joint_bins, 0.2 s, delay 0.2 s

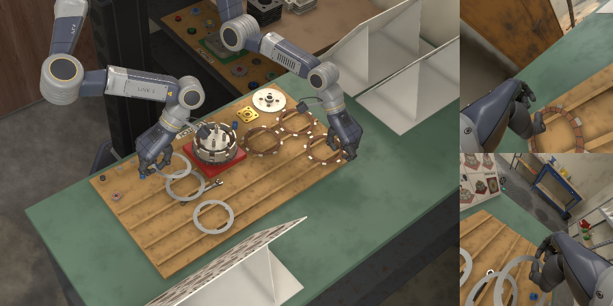R joints 31 75 -106 86 54 -108 148, 472 -246 117, 0 -6 -100, 0 -100 6, 1, tips 18 33 107, 19 55 107, 7 44 66, -10 41 59, -22 41 53. L joints -2 39 15 51 -1 -49 -13, 680 238 44, 7 0 -100, -100 0 -7, 14, tips 17 -27 106, 17 -67 108, 6 -43 74, -10 -40 66, -21 -39 60. Torso joints 632. Base. Camera 1306 -699 1303, -49 42 -76, 61 79 3

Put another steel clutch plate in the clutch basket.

99 143 117 122 160 134 150 0 128 128 128 128 129 129 128 128 128 128 128 128 128 128 128 128 128 128 129 128 127 128 36 128 128 128 128 128 128 128 128 128 128 128 128 128 128 128 127 128 128 128
